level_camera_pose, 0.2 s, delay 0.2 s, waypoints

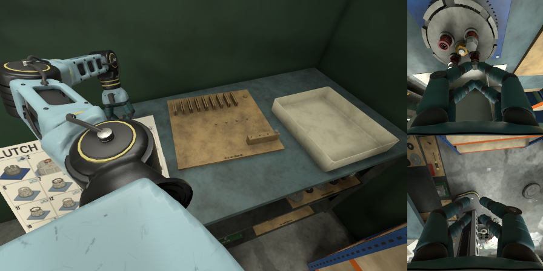R 461 363 -100, 0 100 0, 25 0 -97, 15, tips 19 -16 131, 19 15 131, -19 16 131, -19 -16 131. L -305 514 513, 9 93 -37, 98 -3 18, 6, tips 18 11 130, 19 -12 130, -19 -5 128, -19 5 128. Base. Head 58 49. Camera 637, 0 75 66, 100 0 0
R615591225500600500525500403015t500500500i500500500m500500500r500500500 L424629378509593463598497518006t500500500i500500500m500500500r500500500 B500500500 E500500

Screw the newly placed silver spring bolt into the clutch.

L420629380469592477554497416000t500479488i500531481m500524483r500474483 E499500
